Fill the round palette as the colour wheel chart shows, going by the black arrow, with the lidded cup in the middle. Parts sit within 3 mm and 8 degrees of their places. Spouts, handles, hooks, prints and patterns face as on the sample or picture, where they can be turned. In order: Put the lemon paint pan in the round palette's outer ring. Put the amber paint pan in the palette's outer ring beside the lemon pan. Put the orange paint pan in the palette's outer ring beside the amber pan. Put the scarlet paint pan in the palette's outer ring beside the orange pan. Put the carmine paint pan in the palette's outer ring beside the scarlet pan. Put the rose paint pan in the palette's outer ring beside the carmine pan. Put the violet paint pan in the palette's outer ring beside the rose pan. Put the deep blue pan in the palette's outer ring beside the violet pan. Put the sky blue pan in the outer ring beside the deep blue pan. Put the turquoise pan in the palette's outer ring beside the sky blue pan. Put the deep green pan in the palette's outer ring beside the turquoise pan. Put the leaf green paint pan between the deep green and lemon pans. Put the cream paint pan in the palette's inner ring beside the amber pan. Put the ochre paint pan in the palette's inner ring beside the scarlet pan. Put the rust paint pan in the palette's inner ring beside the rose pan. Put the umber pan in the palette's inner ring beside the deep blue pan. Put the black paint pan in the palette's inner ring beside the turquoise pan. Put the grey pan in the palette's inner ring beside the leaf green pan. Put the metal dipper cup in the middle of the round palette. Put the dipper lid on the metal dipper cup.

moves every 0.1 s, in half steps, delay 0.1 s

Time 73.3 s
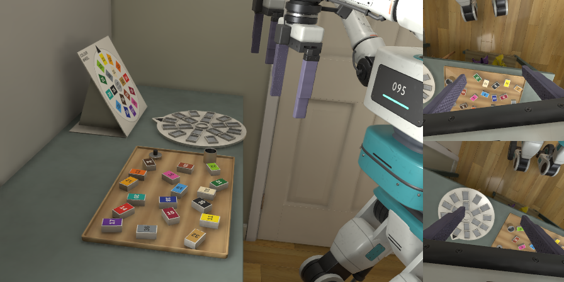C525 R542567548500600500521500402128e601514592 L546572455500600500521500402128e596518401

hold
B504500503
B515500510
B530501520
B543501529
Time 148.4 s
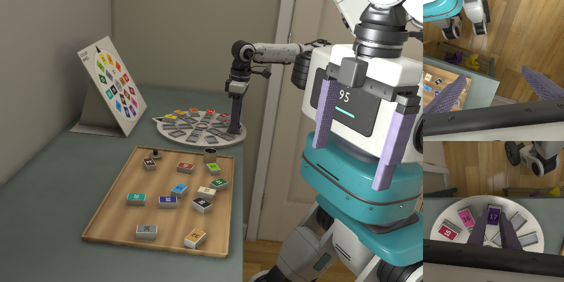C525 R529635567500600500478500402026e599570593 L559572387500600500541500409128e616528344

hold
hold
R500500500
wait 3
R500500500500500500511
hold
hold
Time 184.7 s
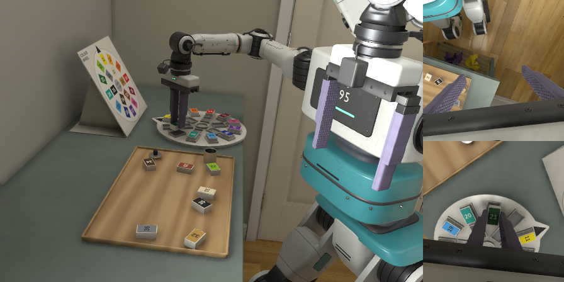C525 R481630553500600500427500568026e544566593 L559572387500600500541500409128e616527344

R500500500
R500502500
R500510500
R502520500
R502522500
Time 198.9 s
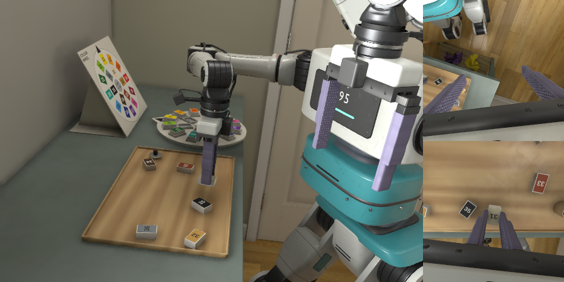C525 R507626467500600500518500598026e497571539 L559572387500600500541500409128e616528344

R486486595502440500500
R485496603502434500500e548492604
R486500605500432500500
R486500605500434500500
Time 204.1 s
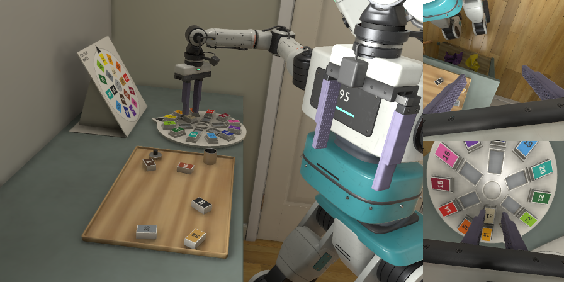C525 R490627578499600500430500429037e563563597 L559572387500600500541500409128e616527344

R508496394500524498500
R508500392498526500500
R508500394498526500500
R508500394498526500500
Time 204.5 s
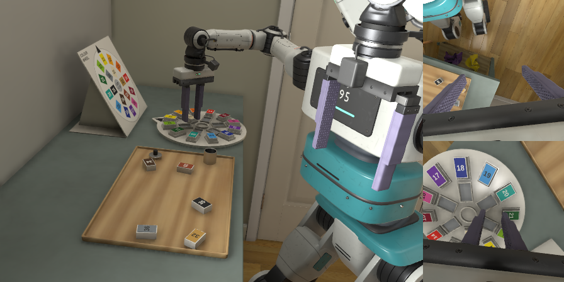C525 R491626556500600500418500442037e555563596 L559572387500600500541500409128e616527344

R508500392498526500500
R508500392498526498500
R508500392500526498500
R508500394500526500500
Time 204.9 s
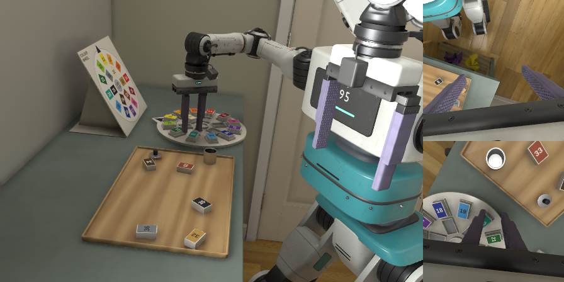C525 R493626532500600500409500459037e539565591 L559572387500600500541500409128e616527344

R508500392498526500500e417510444 Le500500500
R508500394498528500500e420506437
R506500392498528500500e420508425
R508502392498526500500e425510418
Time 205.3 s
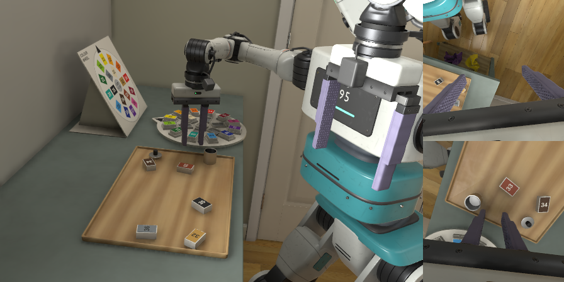C525 R495626508500600501402500478037e520568578 L559572387500600500541500409128e616527344

R508500394498526500500e432504411
R508500394498526500500
R508500392498526500500
R508500392498526500500
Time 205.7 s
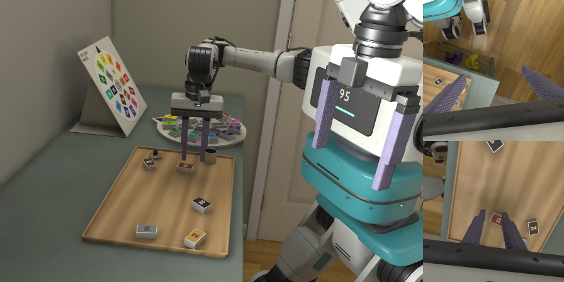C525 R497626484500600500400500498037e504570558 L559572387500600500541500409128e616527344

R508500394498526500500
R508500394498526500500
R508500392498526500500
R508498392498526500500
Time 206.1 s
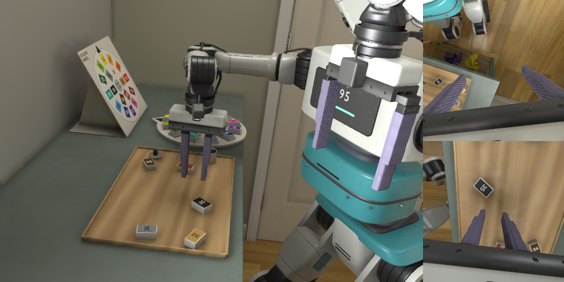C525 R499626461500600500402500518037e496571535 L559572387500600500541500409128e616527344

R506498394498524500500
R506500394498524502500
R507502396498524502500
R508502404498522500500
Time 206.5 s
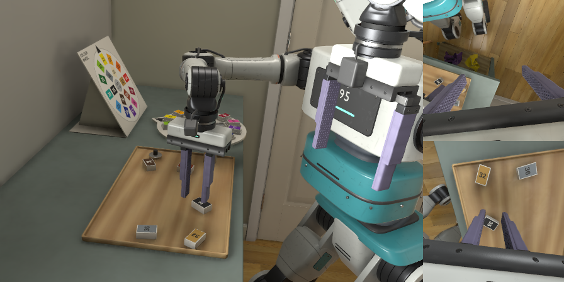C525 R500626437500600500407500536037e495570511 L559572387500600500541500409128e616527344

R504504420498516500500
R502510443498510502500
R501510465498506502500
R500506486
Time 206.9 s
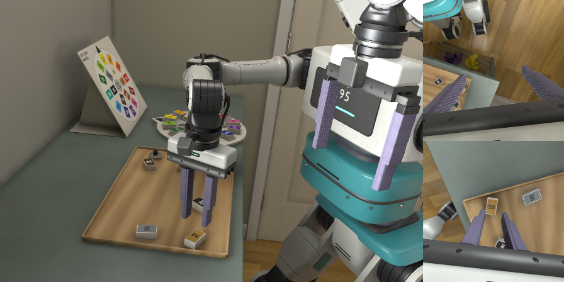C525 R502627419500600501412500548037e499569494 L559572387500600500541500409128e616527344

hold
R498500500
hold
R500508500
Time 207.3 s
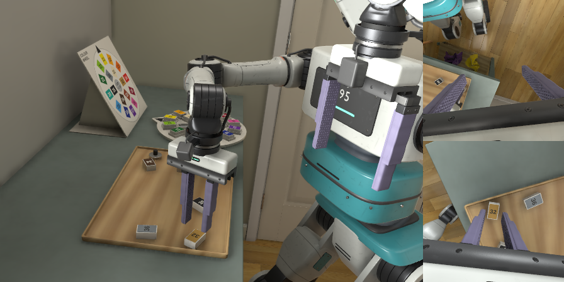C525 R502628417500600500413500549037e500569492 L559572387500600500541500409128e616527344

R502530500
R502544502
R500538502
R500524500
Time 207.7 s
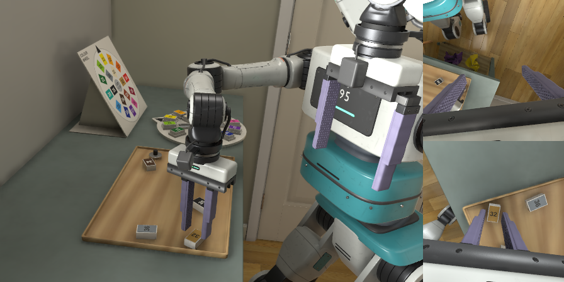C525 R502633417500600500413500549037e500572492 L559572387500600500541500409128e616527344

R500512500
hold
hold
R500500500500500498485
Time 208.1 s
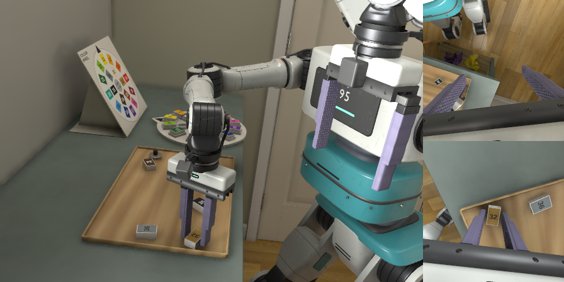C525 R502636418499600500413500549037e500574493 L559572387500600500541500409128e616527344

hold
R500500500500500500500
hold
hold
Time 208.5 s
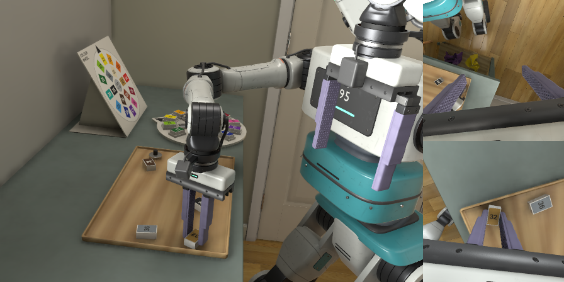C525 R502637418500600500413500549026e500574493 L559572387500600500541500409128e616527344

hold
R500498500500500500496
hold
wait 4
R500476500
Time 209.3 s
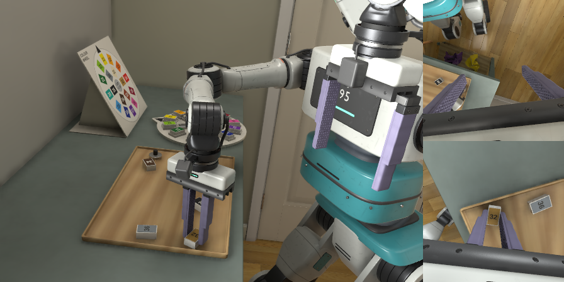C525 R502636418500600500413500549026e500574493 L559572387500600500541500409128e616527344

R501452504500502500500
R500442524500512500500
R500448553500526500500
R500466581500540500500
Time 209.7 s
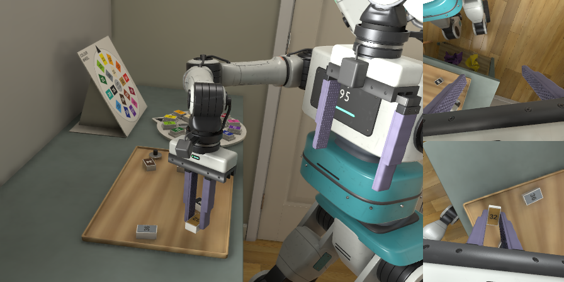C525 R502626421500600499416500555026e499570495 L559572387500600500541500409128e616527344

R503486599502548498500
R502498607502550498500
R502500607502552498500
R502500609502552498500e500496605
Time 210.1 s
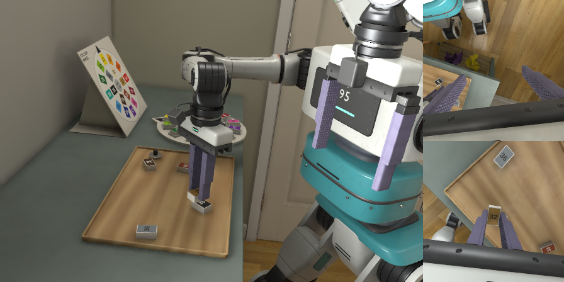C525 R502623443499600499441501581026e495569514 L559572387500600500541500409128e616527344

R502502609502552500500e508496606
R502502609502552498500
R502502607502552498500
R502502607502552498500
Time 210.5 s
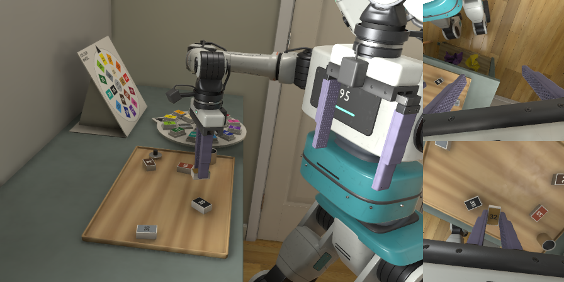C525 R503623466499600499476501597026e497569538 L559572387500600500541500409128e616527344

R502500607502552500500
R502500609502552500500
R502502607502552498500
R502500607502550498500
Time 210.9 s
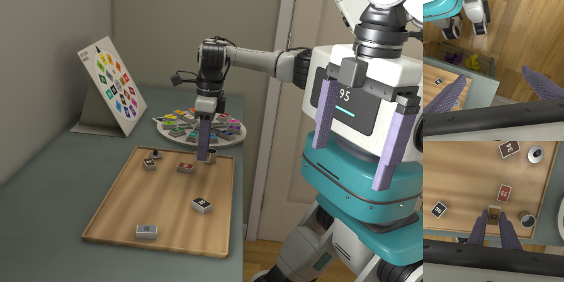C525 R503623490499600499516501599026e506569562 L559572387500600500541500409128e616527344

R500500607502550500500
R502500607502552500500
R502500607502552498500
R500500607502550500500
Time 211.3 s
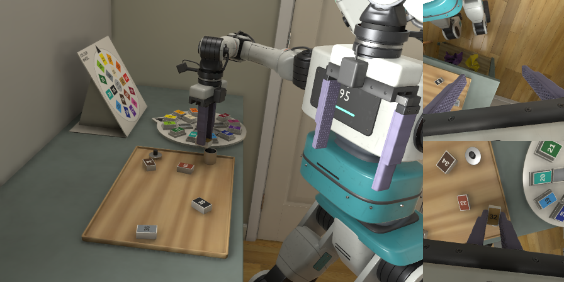C525 R503623514500600499553501585026e525567582 L559572387500600500541500409128e616527344

R500500607502550500500
R502500607502550500500e599492542
R502500605500550500500e600494531
R502500605500552500500e592494522
